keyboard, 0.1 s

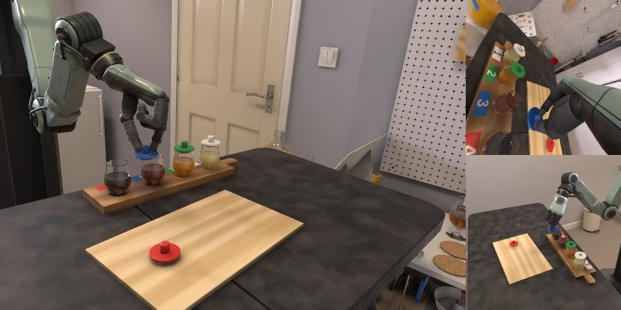R -166 225 693, 12 93 -35, 98 -5 19, 4, tips 20 38 149, 22 67 151, 8 54 78, -13 51 69. Camera 1293, 2 32 95, 100 -7 0

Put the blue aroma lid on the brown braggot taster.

> a1 r2 w16 q1 x4
